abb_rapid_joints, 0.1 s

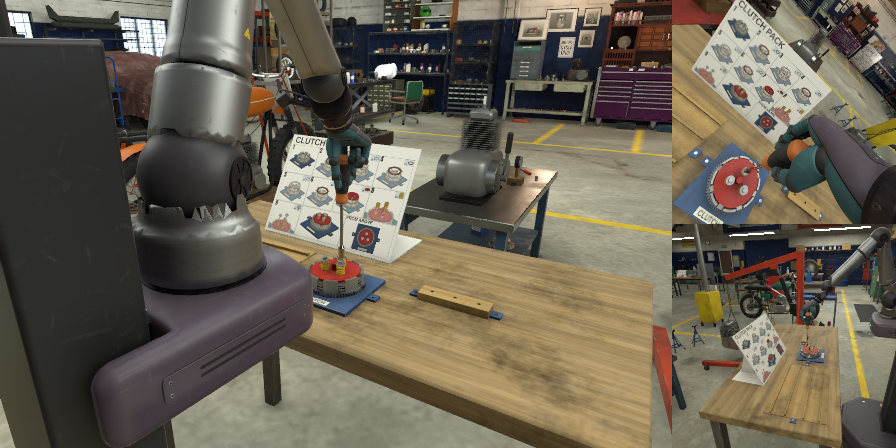R joints -23 23 -4 112 -10 10 16, 529 170 238, -1 1 -100, 97 23 -1, 22, tips 14 26 125, 24 63 126, 6 63 124, -10 42 56, -22 42 51. Torso joints 797. Base. Camera -222 -419 489, 73 59 -34, 63 -78 0
MoveAbsJ [-23.0,22.5,-4.4,111.7,-9.9,9.6,15.6], vmax, fine, tool0;
g_MoveTo 21.8;
Set_thumb [14.0,26.4,124.6];
Set_index [24.3,63.3,125.8];
Set_middle [6.1,63.2,124.5];
Set_ring [-10.0,42.2,56.2];
Set_little [-21.6,41.5,51.4];
Set_torso [796.7];
Set_base [0.0,0.0,0.0];

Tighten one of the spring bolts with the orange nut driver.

MoveAbsJ [-48.0,25.7,-29.0,111.1,-16.9,13.2,42.8], vmax, fine, tool0;
g_MoveTo 6.9;
Set_thumb [18.5,45.5,119.5];
Set_index [22.1,51.5,122.6];
Set_middle [5.8,56.6,121.9];
Set_ring [-10.5,41.8,56.6];
Set_little [-21.2,41.5,51.4];
